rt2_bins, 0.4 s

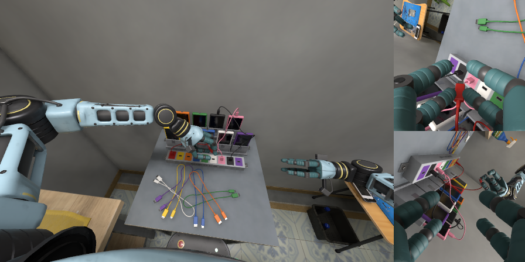R 411 -310 148, 9 97 -21, -58 22 78, 42, tips 19 -29 131, 19 29 132, -19 29 131, -19 -29 131. L 410 -7 193, -6 -70 -71, -34 69 -64, 14, tips 19 15 131, 19 -15 131, -19 -11 130, -19 12 130. Base. Camera 131 9 619, 66 8 -75, 13 -99 0

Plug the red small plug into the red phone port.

0 128 128 128 128 128 128 158 128 128 128 128 128 128 128 128 128 128 128 128 177 186 135 213 71 98 222 128 128 128 128 128 128 128 128 128 128 128 128 128 128 128
